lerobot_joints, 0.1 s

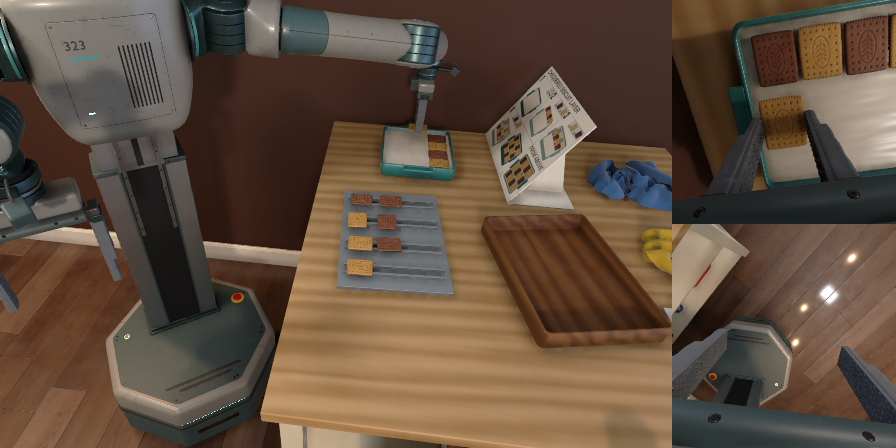R joints 87 40 -80 123 -87 98 -97, 495 -164 264, 0 0 -100, 0 -100 0, 128. L joints 80 63 116 74 90 73 96, 15 872 82, 0 -1 -100, 82 -58 1, 47. Torso joints 790. Base. Camera 1077 -31 774, -67 38 -64, 47 88 3
{"right_j1.pos": 87.0, "right_j2.pos": 40.3, "right_j3.pos": -79.6, "right_j4.pos": 122.9, "right_j5.pos": -87.3, "right_j6.pos": 98.3, "right_j7.pos": -97.3, "right_grip.pos": 100, "left_j1.pos": 79.9, "left_j2.pos": 63.3, "left_j3.pos": 115.9, "left_j4.pos": 74.4, "left_j5.pos": 90.0, "left_j6.pos": 73.0, "left_j7.pos": 96.1, "left_grip.pos": 37, "t1.pos": 790.5, "forward.pos": 0.0, "left.pos": 0.0, "turn_left.pos": 0.0}

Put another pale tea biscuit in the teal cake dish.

{"right_j1.pos": 87.0, "right_j2.pos": 40.3, "right_j3.pos": -79.6, "right_j4.pos": 122.9, "right_j5.pos": -87.3, "right_j6.pos": 98.3, "right_j7.pos": -97.3, "right_grip.pos": 100, "left_j1.pos": 78.1, "left_j2.pos": 64.0, "left_j3.pos": 120.2, "left_j4.pos": 73.1, "left_j5.pos": 89.4, "left_j6.pos": 70.2, "left_j7.pos": 96.6, "left_grip.pos": 34, "t1.pos": 790.4, "forward.pos": 0.0, "left.pos": 0.1, "turn_left.pos": 0.0}
